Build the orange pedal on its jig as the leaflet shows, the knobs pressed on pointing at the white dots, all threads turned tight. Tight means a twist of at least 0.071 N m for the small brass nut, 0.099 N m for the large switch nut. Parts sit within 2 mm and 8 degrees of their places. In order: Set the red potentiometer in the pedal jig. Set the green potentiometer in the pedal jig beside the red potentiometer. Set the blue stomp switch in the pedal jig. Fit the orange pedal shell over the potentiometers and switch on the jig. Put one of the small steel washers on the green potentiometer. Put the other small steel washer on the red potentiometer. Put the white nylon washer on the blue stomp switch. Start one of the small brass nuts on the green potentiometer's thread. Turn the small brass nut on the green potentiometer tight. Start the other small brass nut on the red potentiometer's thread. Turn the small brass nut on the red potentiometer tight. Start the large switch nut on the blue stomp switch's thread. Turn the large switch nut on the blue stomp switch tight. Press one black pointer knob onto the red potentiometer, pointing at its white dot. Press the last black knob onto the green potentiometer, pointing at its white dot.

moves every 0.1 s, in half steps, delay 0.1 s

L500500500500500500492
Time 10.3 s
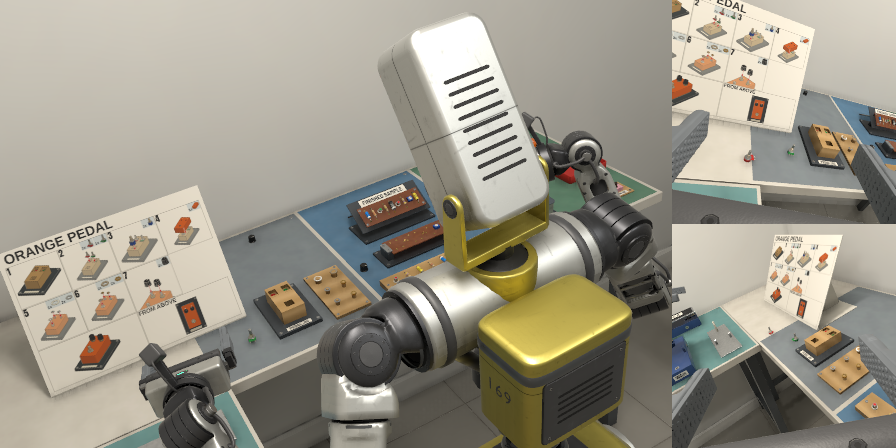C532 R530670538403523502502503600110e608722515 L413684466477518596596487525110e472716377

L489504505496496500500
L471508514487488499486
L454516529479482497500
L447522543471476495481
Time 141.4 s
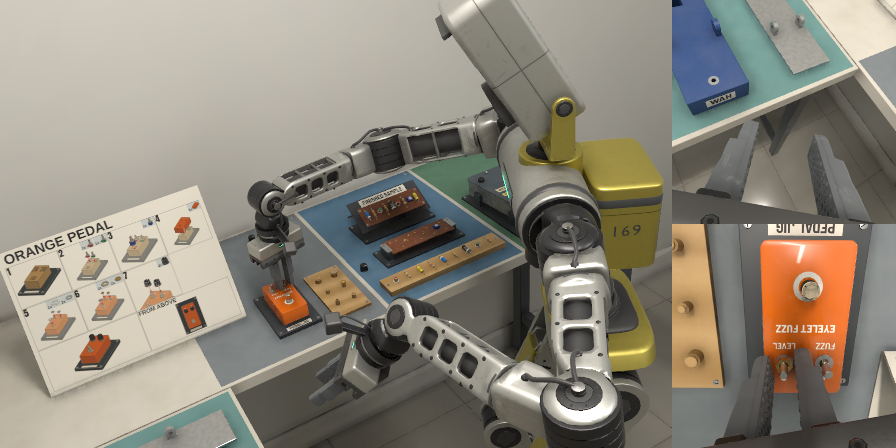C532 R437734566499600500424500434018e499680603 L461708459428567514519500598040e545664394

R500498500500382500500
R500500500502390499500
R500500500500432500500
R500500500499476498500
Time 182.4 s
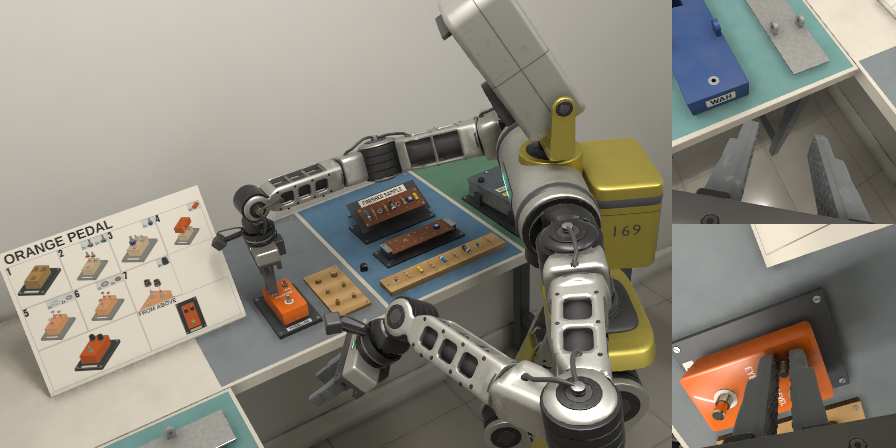C532 R430734562500600499476501597011e496679592 L461707459428567514519500598040e545664394

R500500500502618499500
R500500500502620499500
R500500500501620502500
R500500500501618502500
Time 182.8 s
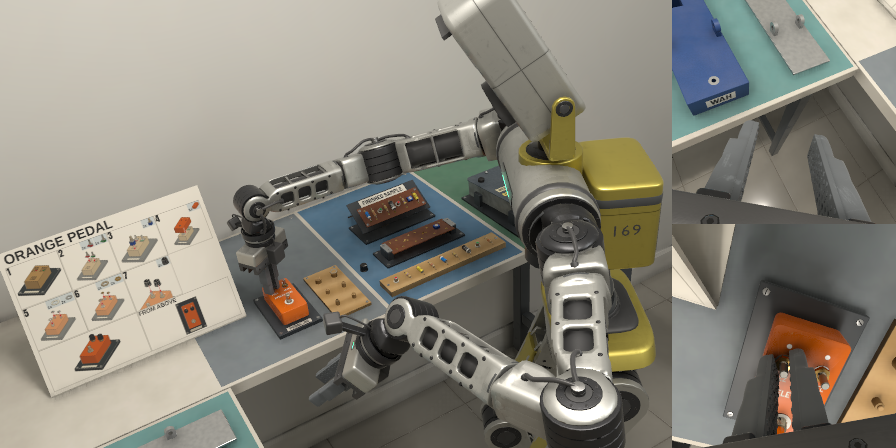C532 R430734562500600500552500585011e496680592 L461707459428567514519500598040e545664394

R498500501500618500500
R498500501500620500500
R500500500500620500500e503514493
R500500500500618500500
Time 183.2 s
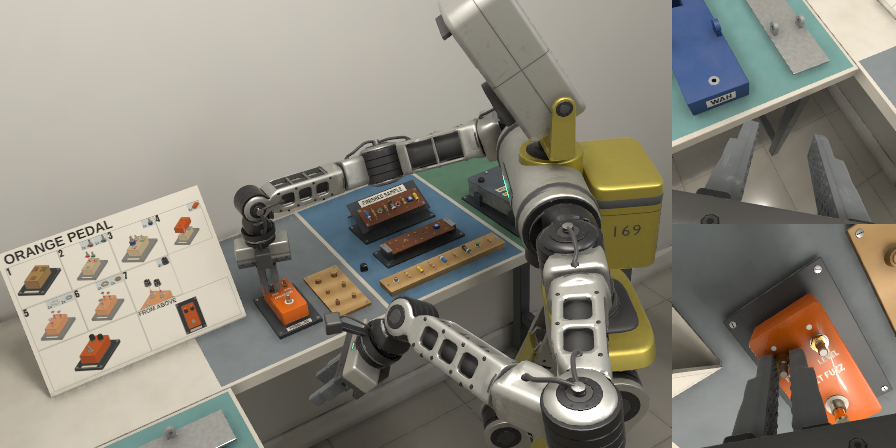C532 R430734562500600500600500502011e496681591 L461707459428567514519500598040e545664394

R500500500500602500507
R500500500500520500500
R500502500500430500500
R498500501500390500500
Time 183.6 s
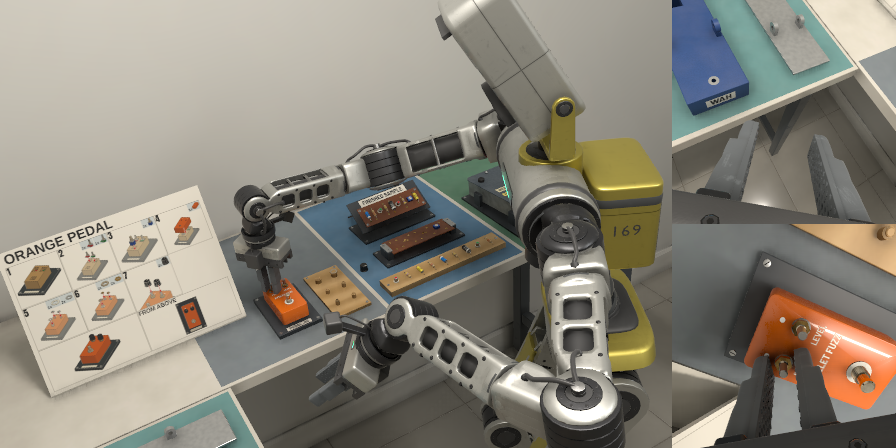C532 R430734562500600500593500464018e497683590 L461707459428567514519500598040e545664394

R500500500500382500500
R500500500500380500500
R500500500500380500500
R500500500500382500500
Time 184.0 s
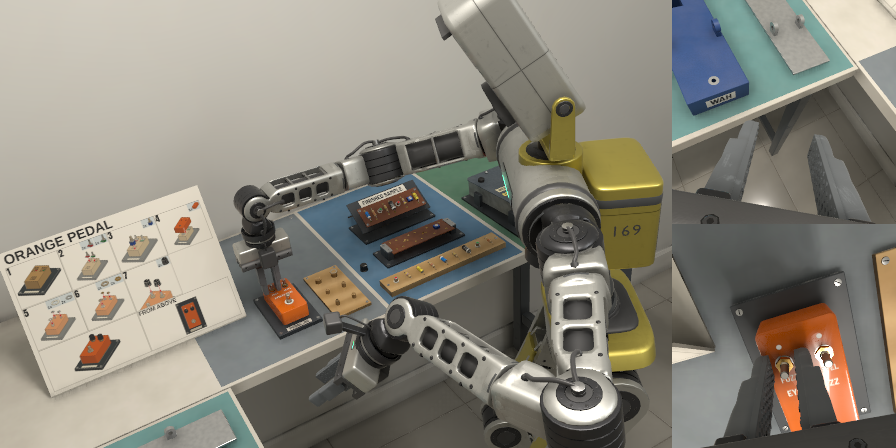C532 R430734562500600500587500550018e496681591 L461707459428567514519500598040e545664394

R500500500500382500500
R500498500500382500500
R500498500500382500500
R500500500500382500500
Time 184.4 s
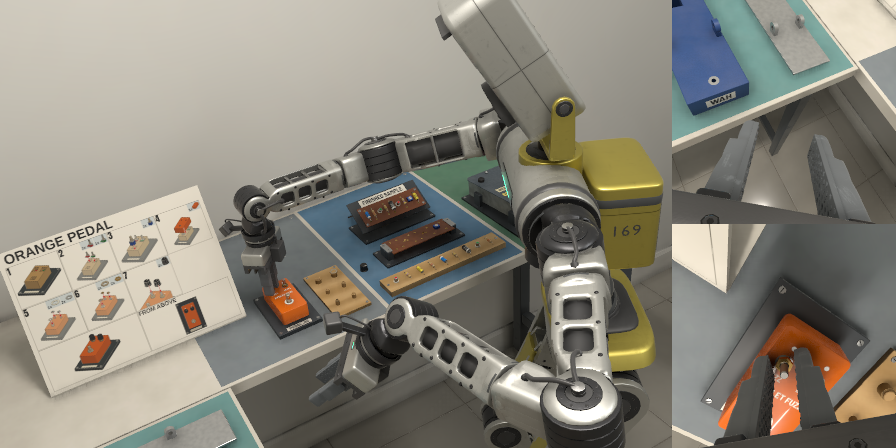C532 R430734562500600500516500599018e496679592 L461707459428567514519500598040e545664394

R500502500500380500500
R500500500500380500500
R500500500499382498500
R500500500499382498500
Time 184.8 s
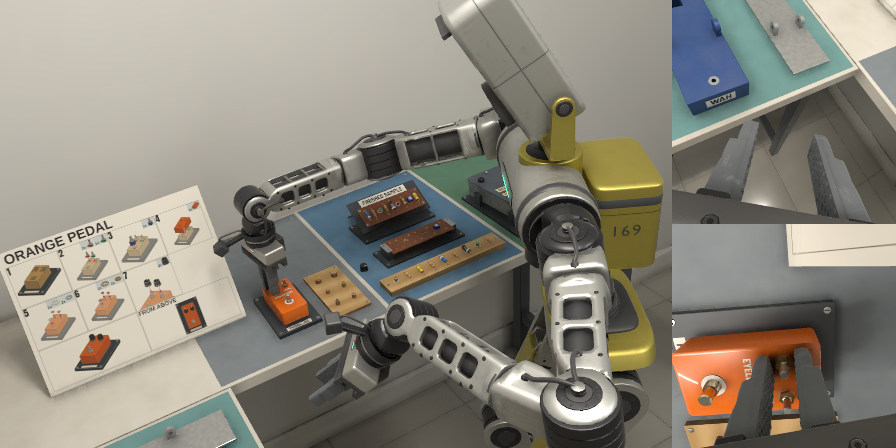C532 R430734562500600500433500574018e496678593 L461707459428567514519500598040e545664394

R500500500500382500500
R500500500500382500500
R500500500500382500500
R500500500500380500500e500502500
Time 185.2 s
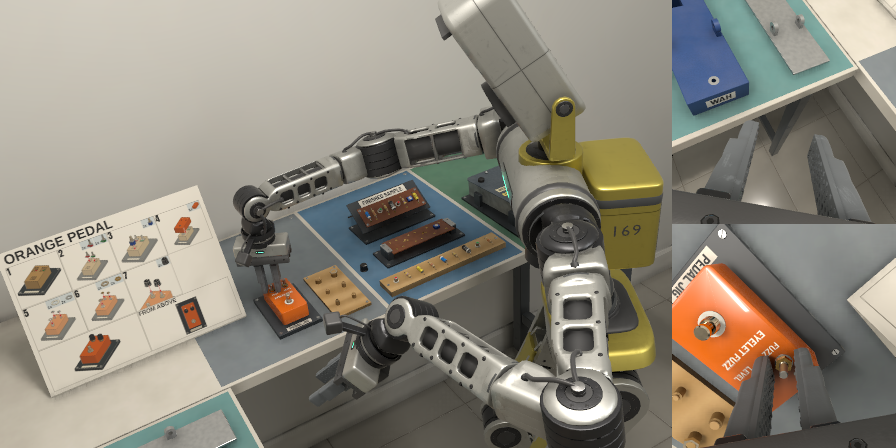C532 R430734562500600500400500495018e496676592 L461707459428567514519500598040e545664394

R500500500500380500500
R500500500500382500500
R500498500500382500500
R500500500500382500500
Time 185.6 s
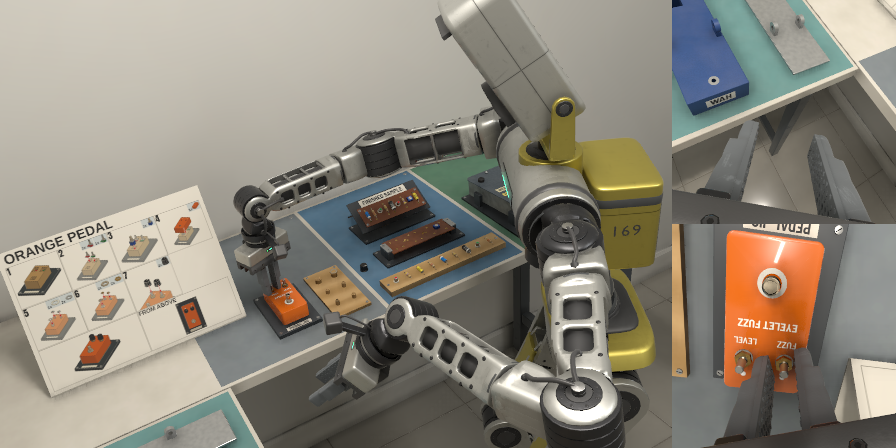C532 R430734562500600501442500419018e496676593 L461707459428567514519500598040e545664394

R500500500500390500500
R500500500500430500500
hold
hold
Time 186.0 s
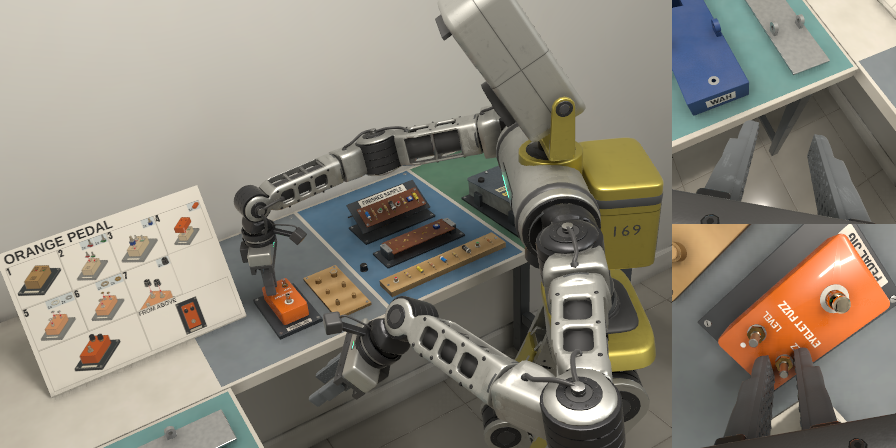C532 R430734562499600500502500400018e496675593 L461707459428567514519500598040e545664394

hold
R500500500499548498495
R500500500499596498500
R500502500500614500497
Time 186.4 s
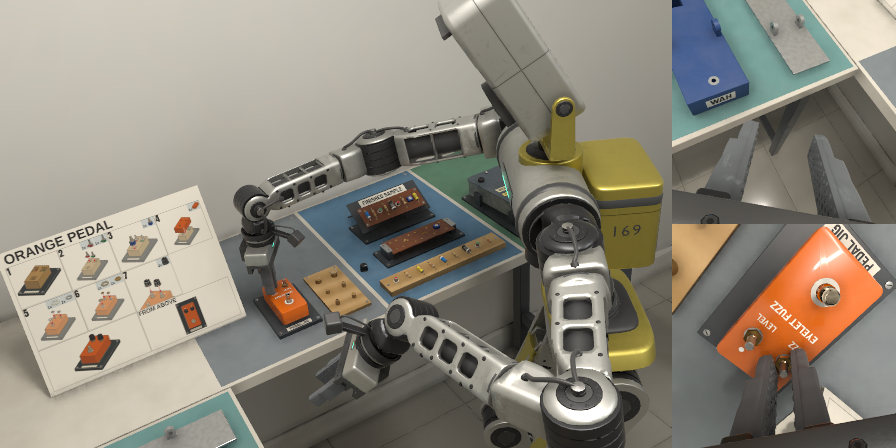C532 R430734562500600500478500403013e496675593 L461707459428567514519500598040e545664394

R500502500502614499500
R500502500500616500497
R500500500500616500497
R500500500500616500497
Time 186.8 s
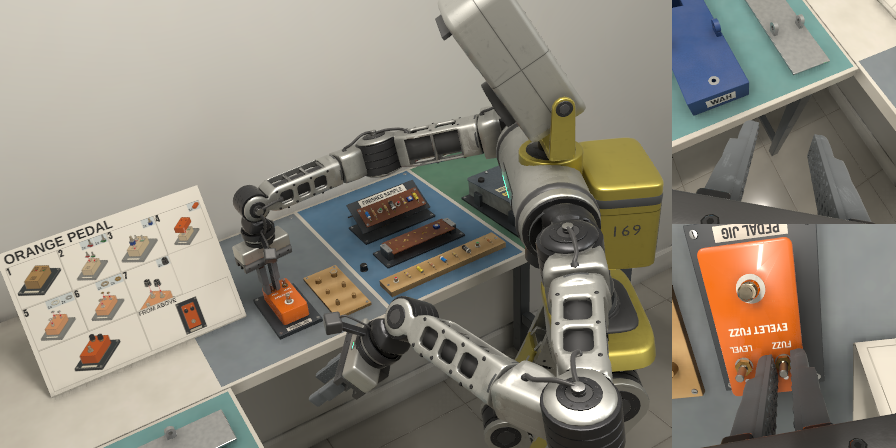C532 R430734562500600500411500454012e495676593 L461707459428567514519500598040e545664394

R500502500500616500497e501512497
R499502498500616500497
R499502498500614500497
R499502498500614500497
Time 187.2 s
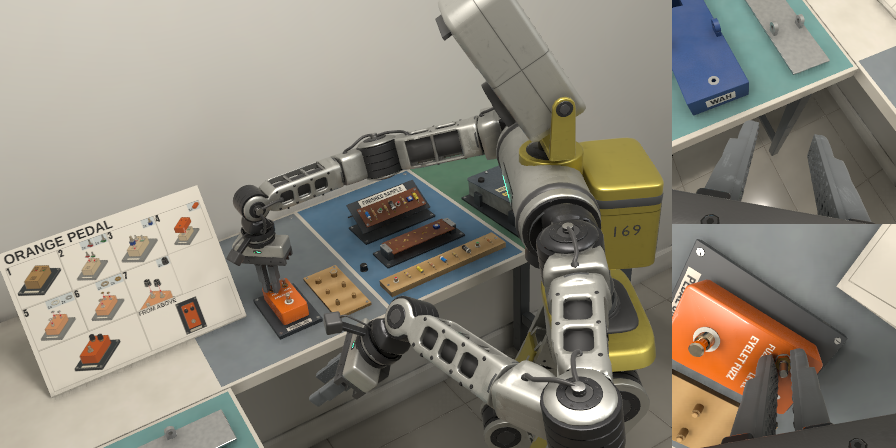C532 R430734562501600500408501538012e496677592 L461707459428567514519500598040e545664394

R500502500501616502497
R499502498501616502497
R499502498500616500497
R499502498500616500497
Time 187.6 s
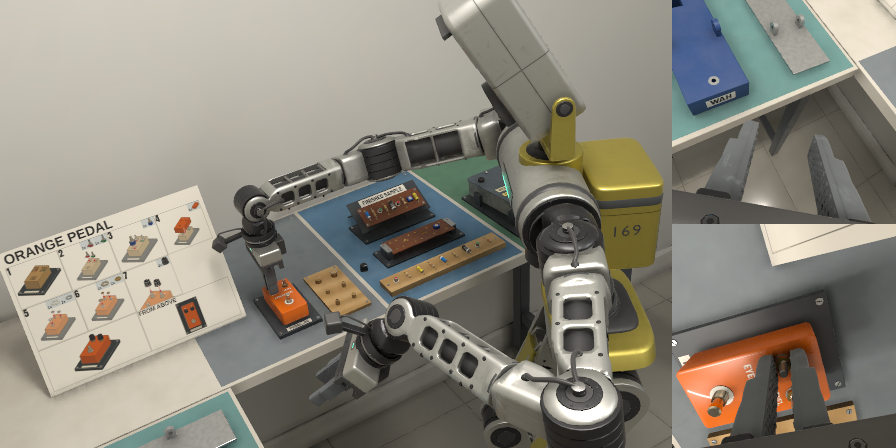C532 R430734562500600500469500595012e496678592 L461707459427567514519500598040e545664394

R500502500500616500505
R498502501498614501500
R498500501500614500500
R498500501500616500500e501512494
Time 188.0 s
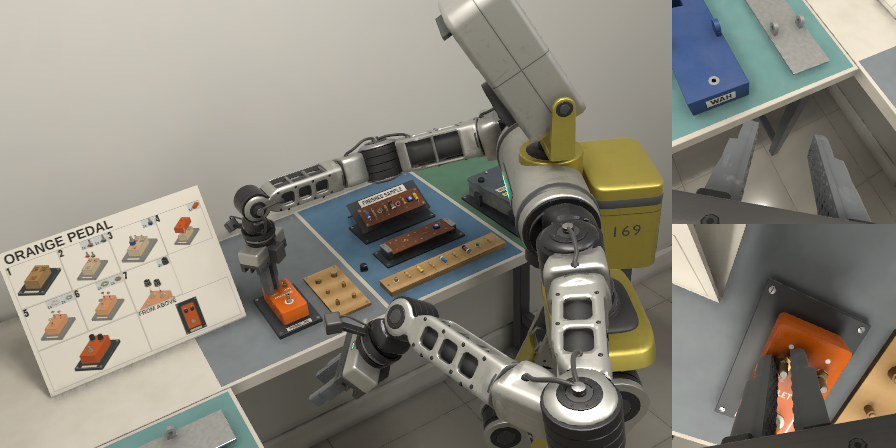C532 R430734562500600499552500585012e496679592 L461707459427567514519500598040e545664394

R500500500501600502510
R500500500501520502506
R498500501500436500500
R498500501500396500500
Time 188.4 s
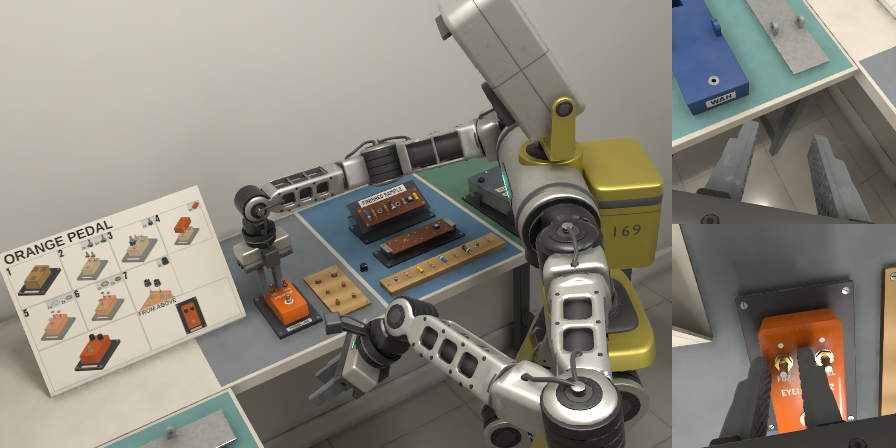C532 R430734562499600500585500553022e497681592 L461707459428567514519500598040e545664394

R500500500500388500500
R500500500500388500500
R500500500500388500500
R500500500500388500500
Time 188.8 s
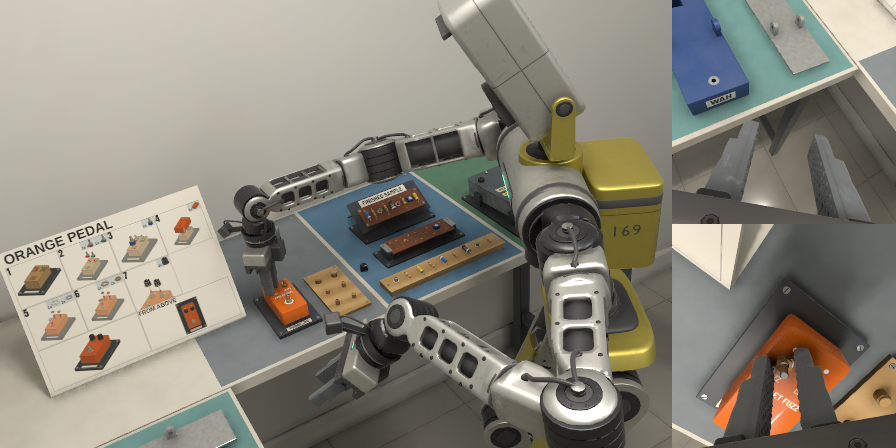C532 R430734562500600500510500599018e496680592 L461707459428567514519500598040e545664394

R500500500500388500500
R500500500500388500500
R500500500500388500500
R500500500500386500500
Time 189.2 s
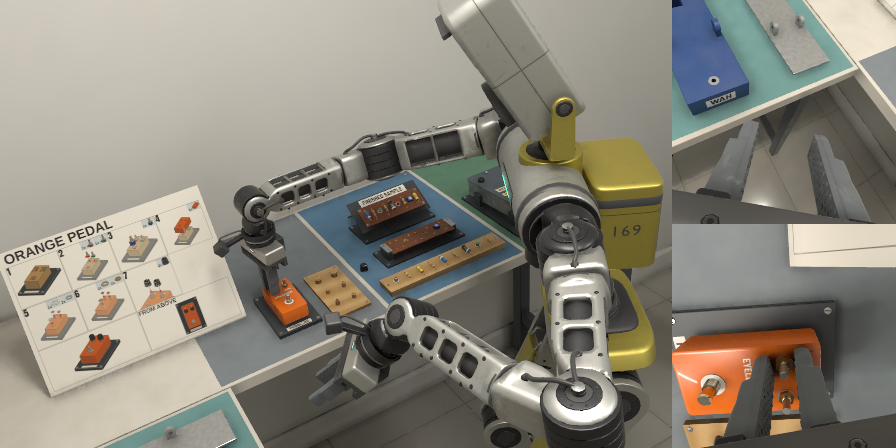C532 R430734562500600500432500574018e496678592 L461707459428567514519500598040e545664394

R500500500500386500500
R500500500500388500500
R500500500500388500500
R500500500500388500500
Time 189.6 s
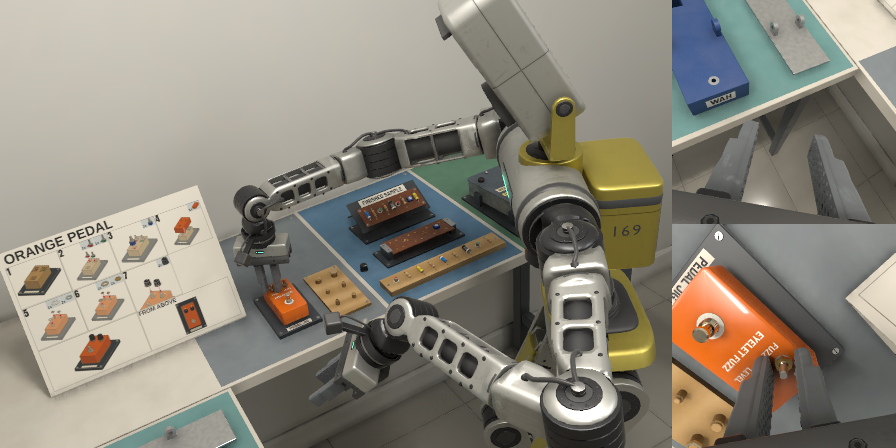C532 R430734562500600500400500498018e496677593 L461707459428567514519500598040e545664394

R500500500500396500500
R500500500500434500500
hold
R500500500
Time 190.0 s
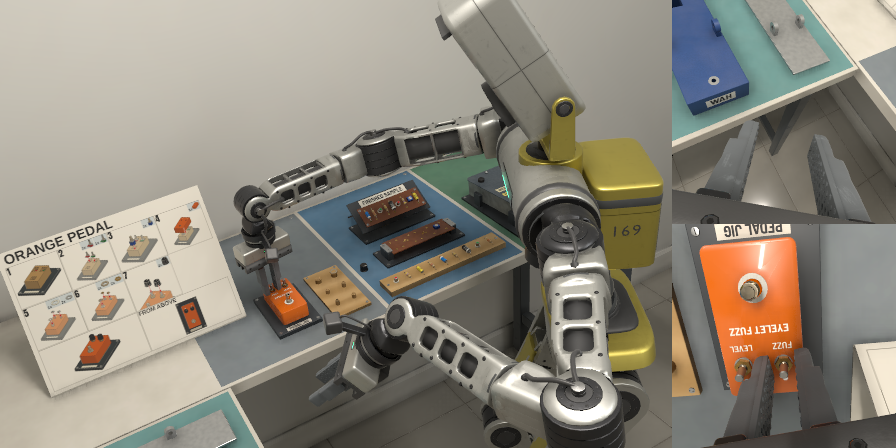C532 R430734562500600500419500441018e496676593 L461707459428567514519500598040e545664394

hold
R500500500500494500500
R500500500500464500500
R500500500500438500495
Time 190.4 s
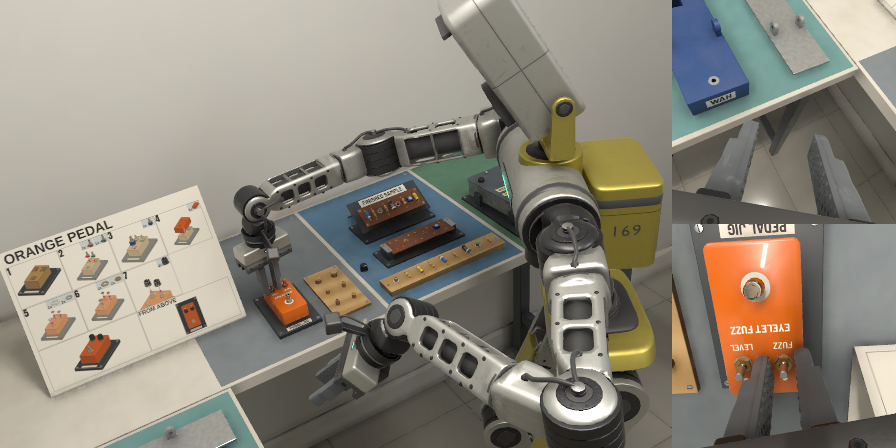C532 R430734562500600500422500437018e496676593 L461707459428567514519500598040e545664394

R500500500500454500500
R500500500500482500496
hold
R500500500500508500497
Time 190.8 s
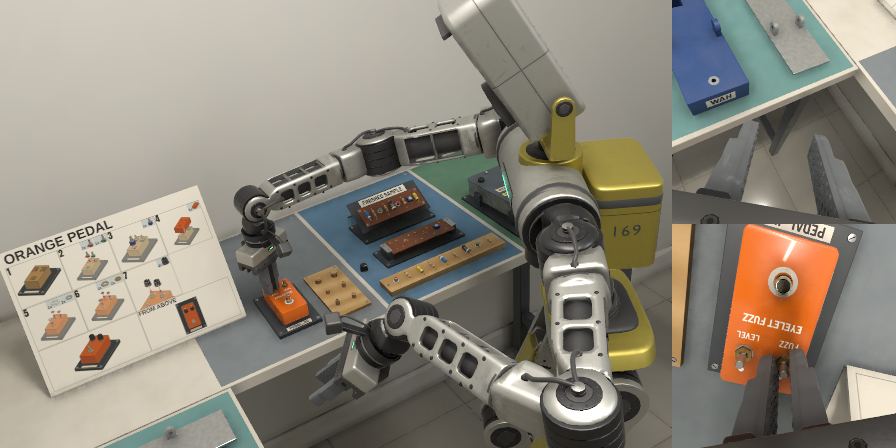C532 R430734562500600500443500418011e496675593 L461707459428567514519500598040e545664394

R500500500500548500500
R502500499500590500500e501510497
R502500499500610500500
R500500500500612500500
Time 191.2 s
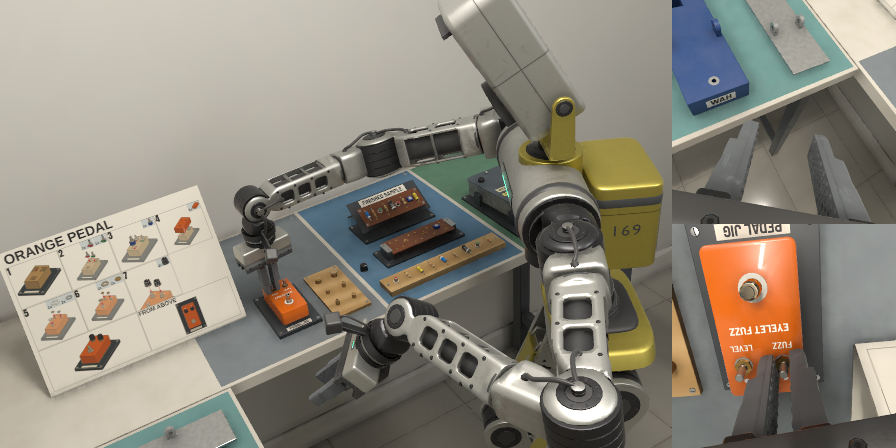C532 R430734562500600500412500452011e496676593 L461707459428567514519500598040e545664394

R500500500500612500500
R499500498500614500500
R499500498500614500500
R499500498500614500500
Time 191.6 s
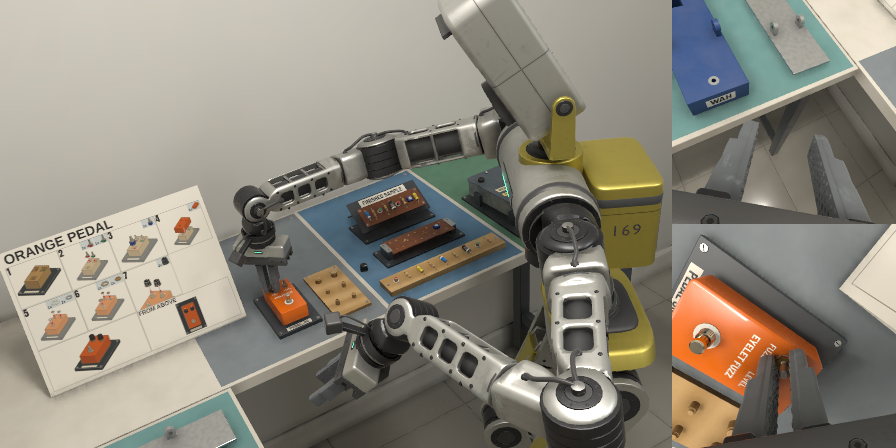C532 R430734562500600500406500534011e496677592 L461707459428567514519500598040e545664394

R499500498498614501500
R499500498498612501500
R498500501500612500500
R497500499500614500500
